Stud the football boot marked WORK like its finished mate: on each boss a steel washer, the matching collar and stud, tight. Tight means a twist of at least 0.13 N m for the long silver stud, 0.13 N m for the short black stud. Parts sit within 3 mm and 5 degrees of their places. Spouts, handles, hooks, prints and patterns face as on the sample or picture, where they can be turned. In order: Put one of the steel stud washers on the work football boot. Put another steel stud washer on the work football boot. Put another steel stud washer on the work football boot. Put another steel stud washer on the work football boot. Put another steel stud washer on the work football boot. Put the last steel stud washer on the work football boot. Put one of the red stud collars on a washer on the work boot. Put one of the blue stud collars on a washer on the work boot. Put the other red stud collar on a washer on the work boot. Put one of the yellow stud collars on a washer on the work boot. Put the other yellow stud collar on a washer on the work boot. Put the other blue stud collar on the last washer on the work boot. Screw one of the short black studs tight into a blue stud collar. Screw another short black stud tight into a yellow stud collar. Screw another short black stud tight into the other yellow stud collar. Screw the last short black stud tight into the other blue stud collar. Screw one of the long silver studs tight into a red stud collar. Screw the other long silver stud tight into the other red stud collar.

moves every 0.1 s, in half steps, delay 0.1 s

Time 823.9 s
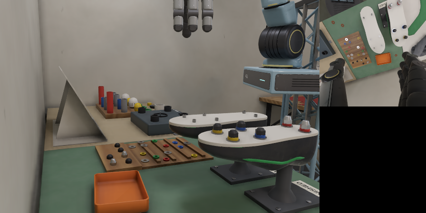C511 R519483422500600500497500400152t500408676i530590678m500590678r470590678e583372508

hold
Ri500503499r500503499
Ri500513494r500513494
Ri500520490r500520490
Ri500528483r500528483
Ri500522485r500522485
Ri500512491r500512491
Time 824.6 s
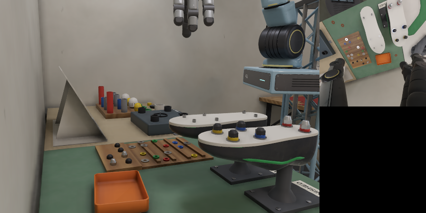C511 R519483422500600500497500400152t500407676i530619662m500590678r470619662e583372508

Ri500506495r500506495
Ri500503497r500503497
hold
R496504507500510500500t500504500m500497500
R491512516500528500500t500507500m500493500
R483526529500540500500t500510500m500490500
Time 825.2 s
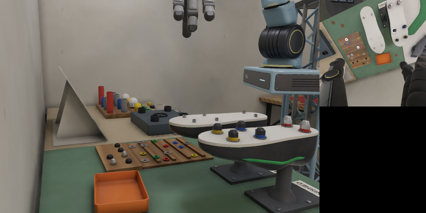C511 R518484422500600500494500400152t500408676i530621660m500589678r470621660e583372508

R477540544500542500500t500510500m500490500
R470554556500544500500t500510499m500490499
R465566561500544500500t500508499m500490499
R464572562500546500500t500507500m500489500
R464576562500546500500t500506500m500489500
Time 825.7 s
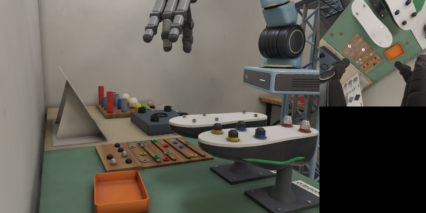C511 R511497435500600500453500411124t500424676i530621660m500571678r470621660e580373509

R466578563500548500500t500507500m500489500
R466578559500548500500t500507500m500489500
R467578557502550501500t500508499m500489500
R469580558501550503500t500508499m500489500
R471582555499550502500t500509499m500488497
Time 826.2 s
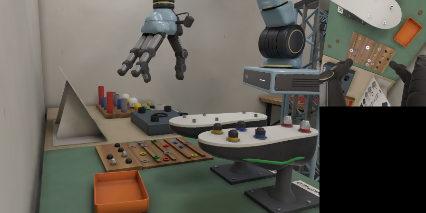C511 R502518451501600500419501441098t500434676i530621660m500555678r470621660e572377506

R471584555500550500500t500509500m500488492
R469586549500550500500t500509500m500488487
R472586548501550503500t500510500m500490485
R475588548501550503500t500509500m500490490
R477590544500548500500t500510495m500491495
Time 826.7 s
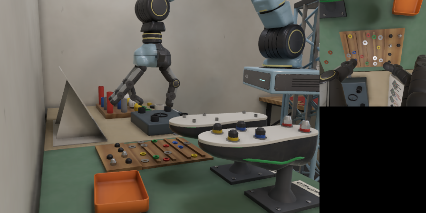C511 R495538463500600500402500479069t500445676i530621660m500537665r470621660e562384503

R479590536500546500500t500511490m500490499
R482586531501544503500t500511486m500494500
R487574523501544503500t500510486m500495500
R492562514499544502500t500510491m500496500
R496544507499542502500t500508496
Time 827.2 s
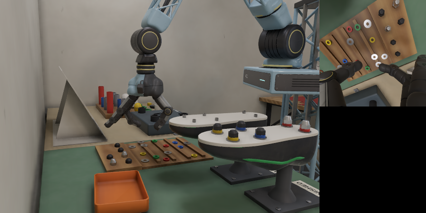C511 R489563473500600500403500525038t500463660i530621660m500525660r470621660e548398495

R501528503500542500500t500507499
R502514501500532500500t500506501
R500506500t500506501
Rt500502500m500498499
Rt500503498i500501499m500494497r500501499
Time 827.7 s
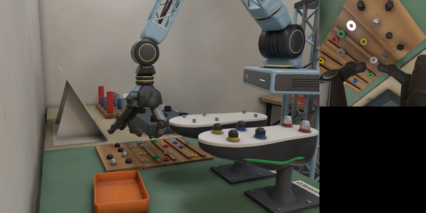C511 R489568473500600500413500550026t500473658i530621660m500522660r470621660e547400491

Rt500502500i500504496m500501500r500504496
R497508501t500501500i500503497m500499500r500503497
R496522500t500501501i500505496m500503502r500505496
R494532499m500502501
R497530498t500501500
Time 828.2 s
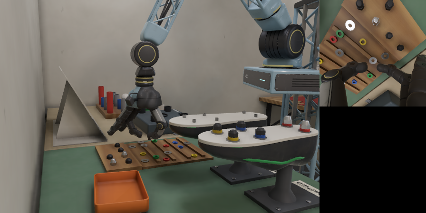C511 R488571473500600500413500549023t500475658i530622660m500521660r470622660e544403490

R498522499
R500514500
R500508500
hold
hold
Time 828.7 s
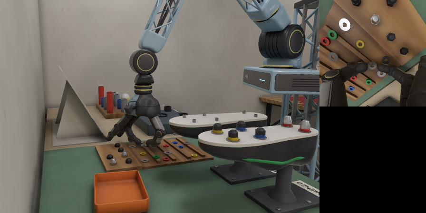C511 R488576473500600500413500549023t500475658i530625657m500522660r470625657e542406490

Rt500503500m500498500
Rt500505500m500495500
Rt500505500m500495500
Rt500504500m500495500
Rt500500499m500498499
Rt500501498i500496503m500495497r500496503
R500498500i500493506r500493506
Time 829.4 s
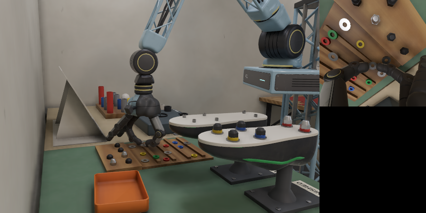C511 R488576473500600500413500549017t500479659i530625657m500519661r470625657e542406490

R500488500t500503499i500493506r500493506
R501472498i500492506r500492506
R506454490i500492506r500492506
R513440477t500503498i500493505r500493505
R520430461i500493504r500493504
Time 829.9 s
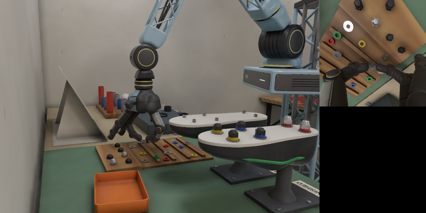C511 R489569472500600500413500549017t500478659i530613666m500518660r470613666e548400490

R528426444
R535428432i500496502r500496502
R536432426
R537436424
R541440422
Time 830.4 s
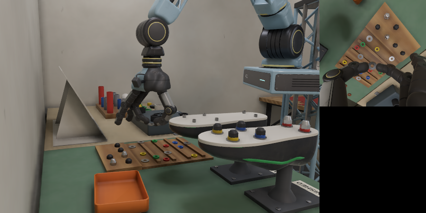C511 R497550456500600500413500549017t500478658i530607670m500518660r470607670e564390485

R543444418
R541446417
R540450415
R542454416
R543458414
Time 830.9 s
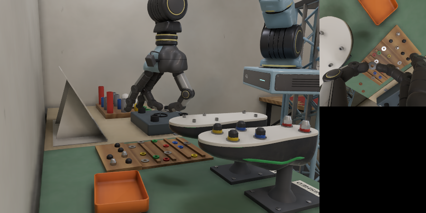C511 R507536434500600500413500549017t500478658i530606670m500518660r470606670e577386480

R545464415500500500500
R542474420
R536484430
R528496444
R520504458
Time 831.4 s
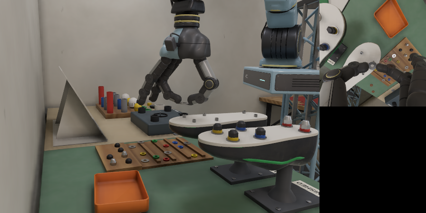C511 R518529413500600500413500549017t500478658i530606670m500518660r470606670e584387474

R513510473
R506510485
R503506495
hold
hold
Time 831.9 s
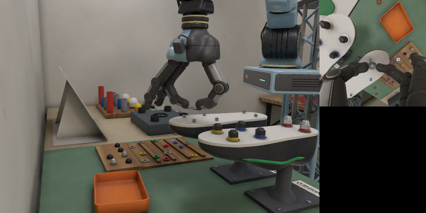C511 R520531408500600500413500549017t500478658i530606670m500518660r470606670e584388471

hold
R504510498
R507522495
R506526494
R504522498
R500516500
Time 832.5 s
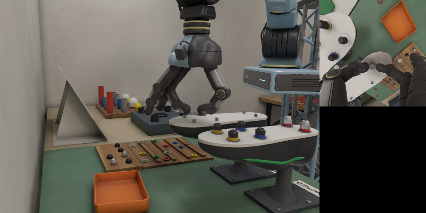C511 R521534407500600500413500549017t500478658i530606670m500518660r470606670e583390469

R500512500
R500508500
R502506501
hold
hold
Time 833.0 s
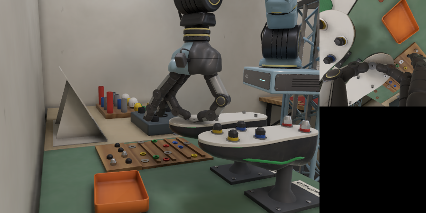C511 R521538407500600500413500549017t500478658i530606670m500518660r470606670e582391468

hold
R500502500
R500506500i500499501m500497499r500499501
Rt500501500i500499500m500499500r500499500
Rt500499500i500500499m500501500r500500499
Ri500501499r500501499
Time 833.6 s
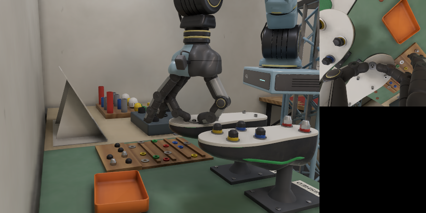C511 R521539407500600500413500549017t500478658i530605670m500519660r470605670e582392468

Rt500498500m500501500
Rt500498500i500507496m500503500r500507496
Rt500498500i500508496r500508496
Ri500507496r500507496
R500498500
R499486502
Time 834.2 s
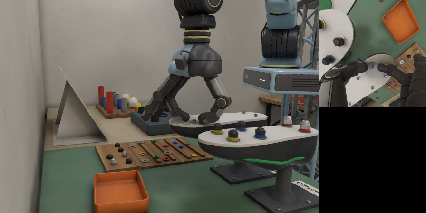C511 R521539407500600500413500549022t500476658i530614665m500522660r470614665e582392468

R496472507i500503498r500503498
R486466529i500506495r500506495
R472472556i500507494r500507494
R461490579i500506495r500506495
R456506592i500505496r500505496
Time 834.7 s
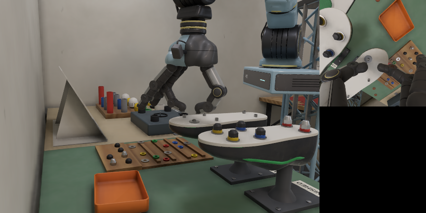C511 R517532414500600500413500549023t500475658i530620660m500522660r470620660e582387475

R454520596
R452526595
R455532594e469504521
R456534592e466506519
R457538591
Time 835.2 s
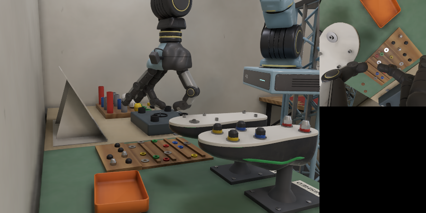C511 R507538437500600499413500549023t500475658i530624657m500522660r470624657e575386481

R455540590
R455544590
R456544588
R459546587
R460550585
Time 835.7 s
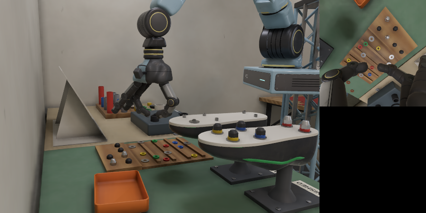C511 R494550463500600500413500549023t500475658i530624657m500522660r470624657e560391490

R462554577
R467556569
R474552552
R482546536
R491534520
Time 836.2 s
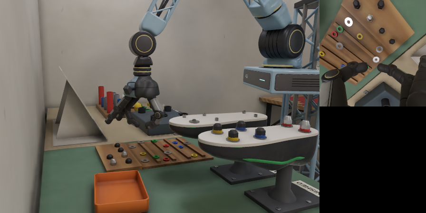C511 R486563479500600500413500549023t500475658i530624657m500522660r470624657e548397495

R497524510
hold
R500504500
hold
hold
